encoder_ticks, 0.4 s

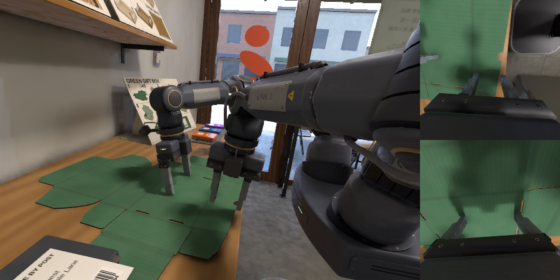R joints -10 78 53 54 -58 91 61, 517 89 836, -21 2 -98, -11 -99 0, 109. L joints 53 51 83 124 -73 80 -31, 375 193 863, 10 -1 -99, -99 10 -10, 50. Torso joints 447. Base. Camera 354 635 1125, 15 -95 -28, -98 -18 9
1939,2941,2648,2657,1388,3084,2746,109,2656,2629,2998,3463,1213,2956,1699,50,447,0,0,2048

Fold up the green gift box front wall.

1942,2955,2642,2661,1387,3080,2743,110,2713,2636,2989,3489,1162,2919,1675,50,446,0,0,2048
